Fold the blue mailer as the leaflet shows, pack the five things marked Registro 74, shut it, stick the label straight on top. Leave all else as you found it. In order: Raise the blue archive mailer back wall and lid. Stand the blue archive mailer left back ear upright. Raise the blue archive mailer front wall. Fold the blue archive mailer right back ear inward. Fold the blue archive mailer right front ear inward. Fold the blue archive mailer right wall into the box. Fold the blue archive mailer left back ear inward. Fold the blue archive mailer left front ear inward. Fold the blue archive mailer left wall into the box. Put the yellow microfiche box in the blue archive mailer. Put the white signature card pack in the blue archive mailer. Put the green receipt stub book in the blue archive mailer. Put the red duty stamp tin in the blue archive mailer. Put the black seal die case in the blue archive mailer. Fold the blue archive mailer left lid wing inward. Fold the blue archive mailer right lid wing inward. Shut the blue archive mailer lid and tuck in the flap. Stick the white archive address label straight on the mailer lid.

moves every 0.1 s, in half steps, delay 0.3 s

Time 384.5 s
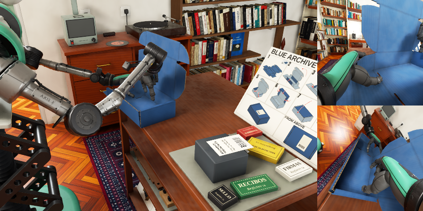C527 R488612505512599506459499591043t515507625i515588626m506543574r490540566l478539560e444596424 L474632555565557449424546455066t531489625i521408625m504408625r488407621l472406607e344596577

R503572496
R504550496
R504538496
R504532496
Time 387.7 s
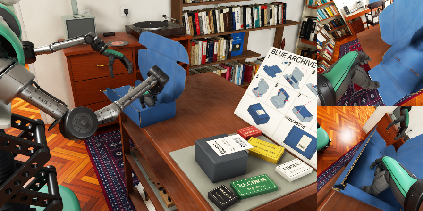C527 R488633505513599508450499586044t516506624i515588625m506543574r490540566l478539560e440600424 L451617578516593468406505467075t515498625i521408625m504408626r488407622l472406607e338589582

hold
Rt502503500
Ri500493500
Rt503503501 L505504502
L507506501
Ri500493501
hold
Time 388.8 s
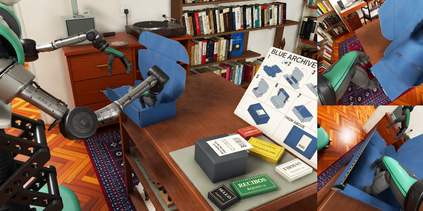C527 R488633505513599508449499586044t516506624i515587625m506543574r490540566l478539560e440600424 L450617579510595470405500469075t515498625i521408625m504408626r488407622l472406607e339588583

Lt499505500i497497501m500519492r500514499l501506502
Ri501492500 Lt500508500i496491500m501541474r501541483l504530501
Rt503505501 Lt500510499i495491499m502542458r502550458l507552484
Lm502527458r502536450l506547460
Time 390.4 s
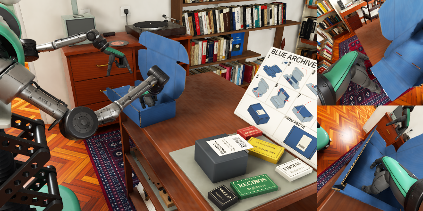C527 R488633505513599508449500586044t516506625i515587625m506543574r490540566l478539560e440600424 L450617580509595470405500469071t515513623i515397624m506457574r490460566l479461560e340588583

Rt504506500 L539526445503506501500
Ri501491500 L530516438505510502500
L508506440510518502500
L483504448514524502500
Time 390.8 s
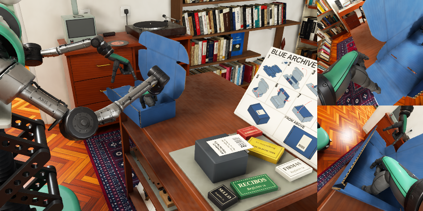C527 R488633505512599508449499586043t516507624i515587626m506543574r490540566l478539560e440600424 L457624570509595470404500470071t515512623i515397624m506457574r490460566l479461560e345593580

Rt503507500 L471500459514530502500
L473502464508534503500
L484502468501536502500i500498499
L496502469498538501500i500497499
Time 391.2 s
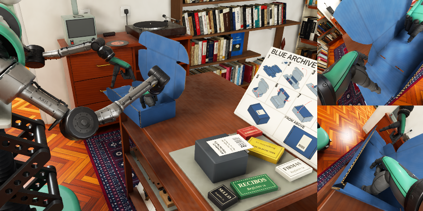C527 R488633505512599508449499586043t517507624i515587626m506543574r490540566l478539560e440600424 L457625559504597477401501483071t515512623i515396624m506457574r490460566l479461560e349595578

L509502469503538501500
Ri500491499 L522500467506536499500
L534500465511530499500i501498499
L548498463514520497500
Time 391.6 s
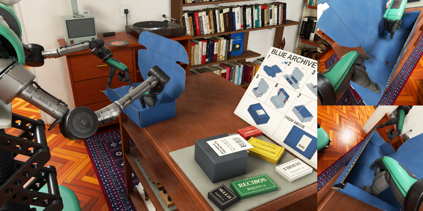C527 R488633505512599508449499586043t517507624i515587626m506543574r490540566l478539560e440600424 L453625552498598479400500509071t515513623i515395624m506457574r490460566l479461560e348593579

Ri501494500 L545498469512512496500
R502524495t503508500
L488504513498494501500i501495498
Rt503507501i501495501 L456506537490482503500i501494498
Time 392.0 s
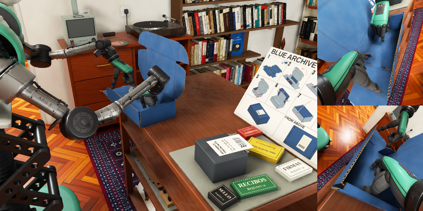C527 R488633505513599508450500586042t517507624i514584625m506543574r490540566l478539560e440600424 L460624546496599488404500527070t515512623i515397625m506457574r490460566l479461560e357594577

L443506546486474503500
Ri502495501 L451504540487468502500
Ri502496500 L466504526492464502500i499499500
L477504516496462502500i499501500
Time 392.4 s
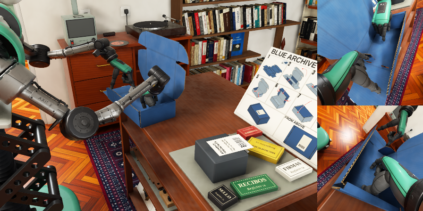C527 R488633505513599508450500586041t517508624i515585625m506543574r490540566l478539560e440600424 L456625549497599485402500521071t515512623i516395624m506457574r490460566l479461560e355594577

Ri502497500 L485502510501462502500
Ri501497501 L490500507504462503500i500501500
Rt502506500 L492502506504462503500
Rt502505500i501498501 L494502505504462503500i500501501
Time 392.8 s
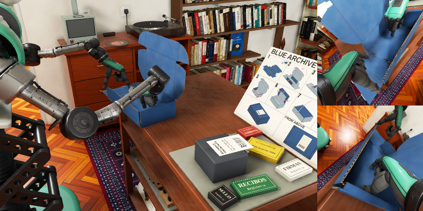C527 R488633505513599507450500587041t517508625i515585625m506543574r490540566l478539560e440599424 L449625554501598480400501495072t515512623i515394623m506457574r490460566l479461560e343593580

L496502504503472501500i500500501
Rt502504500 L501502502503486501500
Ri501498500
Rt502503500i501499500
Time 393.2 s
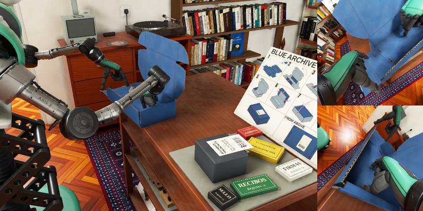C527 R488633505513599508450499587041t517509625i515585626m506543574r490540566l478539560e440600424 L447624555506598483405500469072t515512623i515394624m506457574r490460566l479461560e340594579

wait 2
Rt502503500i501500500
L501502502
Rt502502500
hold
Ri501500501
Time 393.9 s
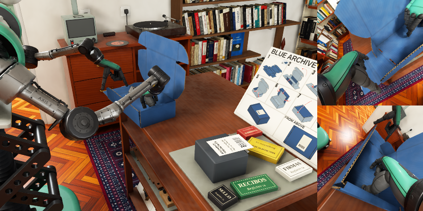C527 R488633505513599508450500587041t517508624i515585625m506543574r490540566l478539560e440600424 L447625555506598484406500466071t515512623i515396624m506457574r490460566l479461560e340595578

Ri501501501
hold
Rt502501501 L504500498498496501500
Ri501502500 L505500488498482501500
L512502479500470500500
L528504479500468500500
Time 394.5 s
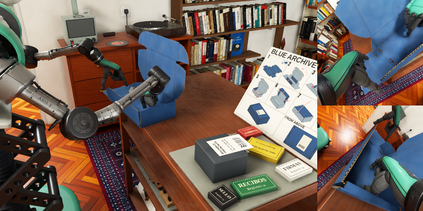C527 R488633505512599508450499587041t517508624i515585626m506543574r490540566l478539560e440600424 L446625555506598484406500466071t515512623i515396624m506457574r490460566l479461560e340595578

Ri501503500 L541504488501470502500
L548504498501470502500
Rt501500500i501503500 L548504503503466501500
L546504502502462499500e557514471
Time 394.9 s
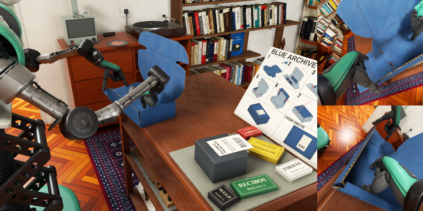C527 R488633505513599508450500587041t517508625i515585626m506543574r490540566l478539560e440600424 L449625552509598484413500451071t515512623i515396624m506457574r490460566l479461560e344599574

Rt501499500i501504500 L540502496503460501500
L535502485504460503500t502499500
L532502471504462504500t503498501
Ri501505500 L527502451506472508500
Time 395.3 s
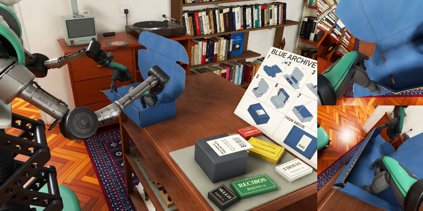C527 R488633505513599508450500587041t517508624i515585625m506543574r490540566l478539560e440600424 L457625552512598487426500432071t514513623i515396624m506457574r490460566l479461560e356603568

Rt501498500 L523500444507484510500t504499501
L515500459t505501500
Ri501505500 L504502491501500502500i500498499
Ri501505500 L485502532496514496500t502503499i500497499
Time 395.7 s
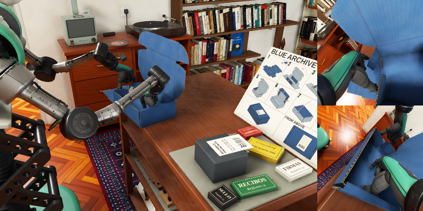C527 R488633505513599508450500587041t517508624i515585625m506543574r490540566l478539560e440600424 L463625547512599492445500416069t512511623i515396624m506457574r490460566l479461560e369605560

Rt501497500 L469498558493526490500t501503499
Ri501505500 L461494560491532487500t500503499i500497499e406490567
Ri501506500 L463492547492532484500t498501500
Rt501497500 L464492540494532483500i500501500
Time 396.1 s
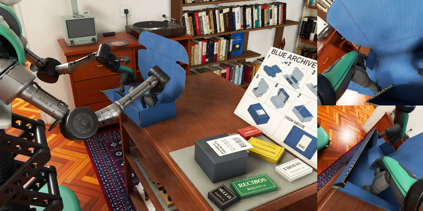C527 R489633505513599508450499587041t517509624i515586625m506543574r490540566l478539560e440600424 L464625544510599493445500417068t518510624i515397625m506457574r490460566l479461560e370605558

L461496539493530481500t498496501i500503501
L453504539490522480500
Rt501496501 L444512537486516480500t499496501i500504501
Ri501507500 L441516534486512480500t500496501
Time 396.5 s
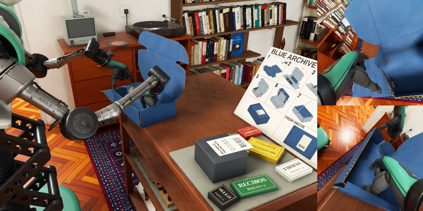C527 R488633505513599508450499587041t517508624i515586625m506543574r490540566l478539560e440600424 L456623554518597485428503431072t516513623i515395624m506457574r490460566l479461560e352603570

L441518534486512480500t500496501i500505501
L441520534486512480500i500505501r500500499l500500499
L442518531488512479500m500500498r500500498l500500498
Rt501496500i500503500 L446520527488512479500t500498500i500503500m500499500r500499500l501500500
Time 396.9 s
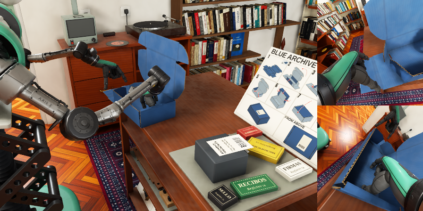C527 R488633505513599508450500587043t517508624i515588625m506543574r490540566l478539560e440600424 L445624561529592475420509441065t515508624i515399625m506457574r490460566l479461560e329595577

L453524521488510481500t500498499i500503499r500500501l500500501
L459526516490506485500t500497499i500503499m500500501
L462528510491502487500t500497500i500504500
Ri501502500 L465530506492502488500t500495500i500504500
